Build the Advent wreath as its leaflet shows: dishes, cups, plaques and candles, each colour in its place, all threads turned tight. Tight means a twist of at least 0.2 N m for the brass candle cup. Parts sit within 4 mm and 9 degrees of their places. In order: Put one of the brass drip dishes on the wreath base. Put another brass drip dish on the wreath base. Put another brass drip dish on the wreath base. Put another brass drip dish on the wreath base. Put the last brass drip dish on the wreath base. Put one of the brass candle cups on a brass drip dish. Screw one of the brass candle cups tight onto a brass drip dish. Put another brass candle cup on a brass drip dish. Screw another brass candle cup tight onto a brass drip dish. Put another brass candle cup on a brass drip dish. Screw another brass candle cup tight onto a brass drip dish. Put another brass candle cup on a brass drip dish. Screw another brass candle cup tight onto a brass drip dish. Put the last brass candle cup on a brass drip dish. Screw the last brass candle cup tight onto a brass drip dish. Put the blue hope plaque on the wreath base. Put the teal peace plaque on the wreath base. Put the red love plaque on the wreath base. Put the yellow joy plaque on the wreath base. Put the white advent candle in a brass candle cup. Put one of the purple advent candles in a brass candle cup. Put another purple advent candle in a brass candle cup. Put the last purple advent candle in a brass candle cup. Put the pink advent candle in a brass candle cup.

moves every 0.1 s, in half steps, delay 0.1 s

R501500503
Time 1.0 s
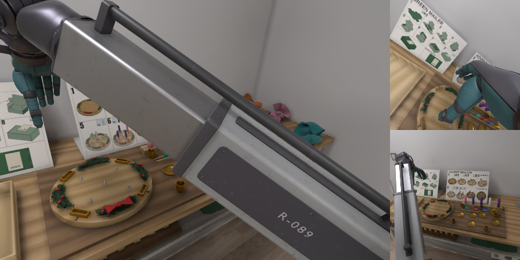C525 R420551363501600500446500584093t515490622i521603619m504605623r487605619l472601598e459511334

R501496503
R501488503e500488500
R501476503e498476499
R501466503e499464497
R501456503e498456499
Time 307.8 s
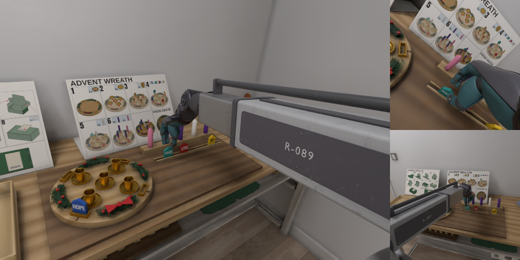C525 R486606432500600500440500580022t515529621i523567623m507566623r491531578l482532570e515549390

R501532503500502500500i500497500
R500516500t500502500i501500500r500500499
R500506500t501506498i500498499m499496499r500499496l501500498
Rt500500501i500499500m499500500r500500499l500500501
Rt500501500m500499500l500500501
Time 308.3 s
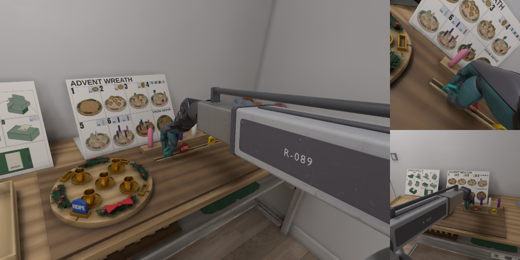C525 R486612432500600500440500580013t516535621i524563622m506562622r491531577l482532569e515555390

Rt499497501i500503501r500500501
Rt500502500i500499500m500497500
Rt500504501i500496500m500496501
hold
Rt500504500i500497499m500496500
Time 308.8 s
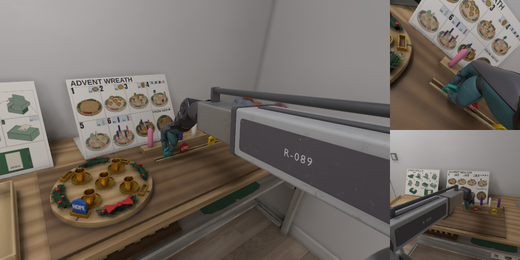C525 R486612432500600500440500580010t515536622i523562623m506559623r491531578l482532570e515555390

Rt500505500i500497500m500494500
Rt500501500m500499500
Ri501500500
Ri500498500m500500499
Ri500495499
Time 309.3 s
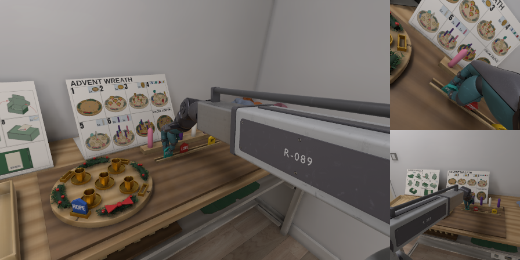C525 R486612432500600500440500580006t515537623i524559622m506558624r491531578l482532570e515555390

hold
Rt500505498i500499500m500497499
Rt501511496i499499500m500495498r500499497l501500499
R501500503500498500500t501515494i499497499m499493497r500499496l501499496
Ri499495499r500499496l502499496
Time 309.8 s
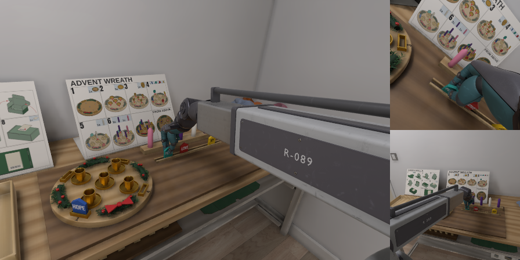C525 R486612432500600500440500580004t515538622i524558622m507557623r491531577l482532569e515555390

Ri499494498r500499496l502499496
Rr500499496l502500496
Rm500493497r500499496l501499496
Rr500499496l501499496
R500496500r500499496l500500497
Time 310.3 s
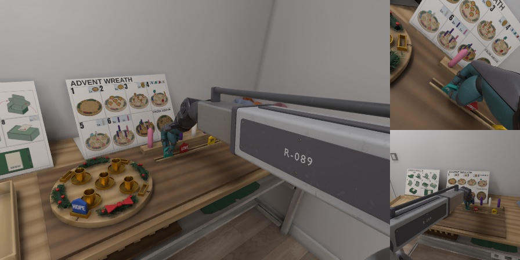C525 R486612432500600500440500580003t515539622i524557622m506557623r492529572l484530562e515555391

R500484500
R500472500r500499496l500501498
R500458500
R496446500t501512496r500500496l500501498
R481434489500494500500
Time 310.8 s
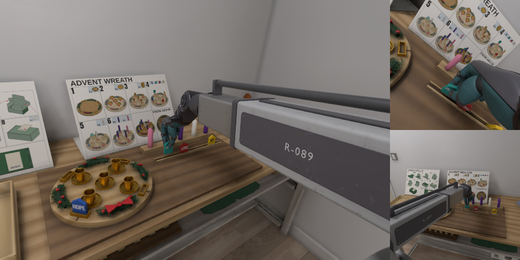C525 R486604432500600500440500580003t515539622i524557622m507557623r492528567l483531558e515550390

R461428476500486500500
R431450456500478500500r500500497
R405478440500470500500
R393494433498466499500
R390500431497464501500
